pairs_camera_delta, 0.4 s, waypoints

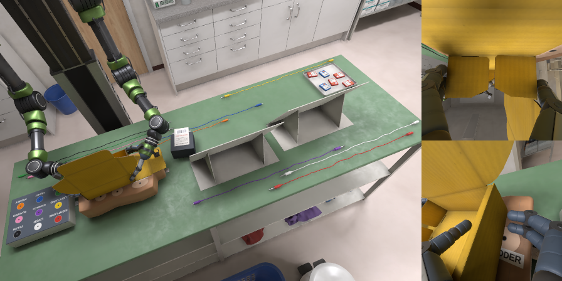R -557 220 1098, 76 65 1, -65 76 -3, 57, tips 0 -41 132, 12 32 131, -12 33 132. L -381 112 1139, -75 60 27, 34 70 -63, 126, tips 0 85 139, 12 -81 142, -12 -81 142. Base. Camera 1078, -9 -58 -81

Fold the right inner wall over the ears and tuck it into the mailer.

R: position x=-4 y=-13 z=-16 rotation rx=-2.0 ry=-0.2 rz=-0.2 grip=-4 thumb thumb_x=+0 thumb_y=+5 thumb_z=+0 index index_x=+0 index_y=+0 index_z=+0 middle middle_x=+0 middle_y=+0 middle_z=+0 | L: position x=+1 y=+3 z=+0 rotation rx=+0.2 ry=-0.1 rz=+0.0 thumb thumb_x=+0 thumb_y=+0 thumb_z=-1 index index_x=+0 index_y=+1 index_z=+0 middle middle_x=+0 middle_y=+2 middle_z=+1 | base forward=+0 left=+0 turn_left=+0.0
